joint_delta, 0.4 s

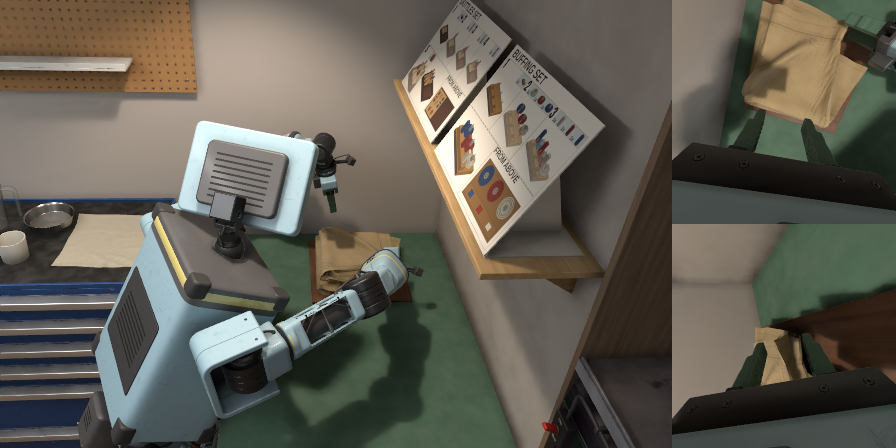R joints 128 -6 -129 56 -106 9 127, 717 134 77, 61 58 -54, -21 -54 -82, 50. L joints 128 51 -74 94 90 -104 24, 558 308 246, 19 -1 -98, -31 -95 -5, 50. Torso joints 374. Base. Camera -190 -1099 1241, 40 73 -56, 89 -45 4

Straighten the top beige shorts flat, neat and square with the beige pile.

R460531610494630602260500 L499500500500500501500500 T501 B500500500
